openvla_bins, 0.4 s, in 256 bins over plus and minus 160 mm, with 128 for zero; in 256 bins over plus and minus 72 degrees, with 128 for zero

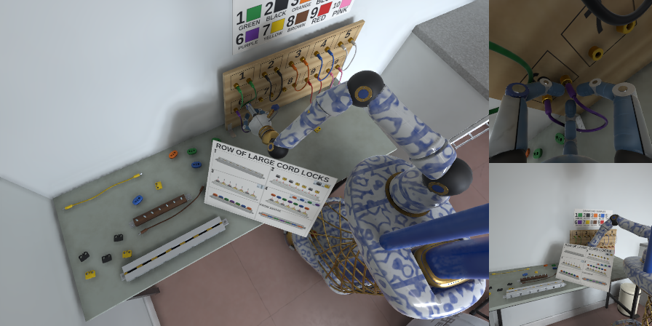R 21 -217 1062, -38 -66 65, 36 53 76, 22, tips 0 -19 133, 16 9 133, -17 10 133. Base. Camera 1016, 4 -41 -91

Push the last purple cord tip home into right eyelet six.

128 128 128 128 127 127 11 128 132 128 124 125 128 133 126 128 128 128 128
